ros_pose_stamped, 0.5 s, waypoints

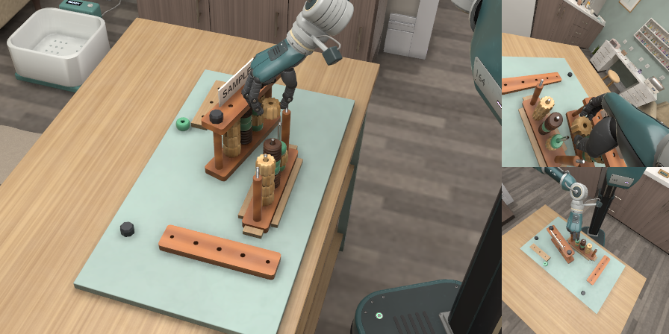R 440 -189 217, 1 0 -100, 100 1 1, 33, tips 16 23 124, 24 71 125, 6 70 125, -10 42 56, -22 42 51. Base. Camera 671 771 1064, -13 -68 -72, -98 20 0
pose: {position: {x: 0.4400, y: -0.1893, z: 0.2173}, orientation: {x: 0.705, y: 0.709, z: 0.002, w: 0.002}}
gripper: {position: 0.0328}
thumb: {thumb_x: 0.0156, thumb_y: 0.0226, thumb_z: 0.1240}
index: {index_x: 0.0237, index_y: 0.0707, index_z: 0.1248}
middle: {middle_x: 0.0065, middle_y: 0.0700, middle_z: 0.1248}
ring: {ring_x: -0.0105, ring_y: 0.0424, ring_z: 0.0557}
little: {little_x: -0.0221, little_y: 0.0423, little_z: 0.0507}
base: {forward: 0.0000, left: 0.0000, turn_left: 0.000}

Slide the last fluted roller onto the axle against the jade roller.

pose: {position: {x: 0.4207, y: -0.1835, z: 0.2053}, orientation: {x: 0.735, y: 0.678, z: 0.000, w: -0.003}}
gripper: {position: 0.0178}
thumb: {thumb_x: 0.0165, thumb_y: 0.0327, thumb_z: 0.1219}
index: {index_x: 0.0235, index_y: 0.0665, index_z: 0.1241}
middle: {middle_x: 0.0063, middle_y: 0.0649, middle_z: 0.1234}
ring: {ring_x: -0.0103, ring_y: 0.0422, ring_z: 0.0557}
little: {little_x: -0.0215, little_y: 0.0419, little_z: 0.0510}
base: {forward: 0.0001, left: 0.0003, turn_left: 0.000}
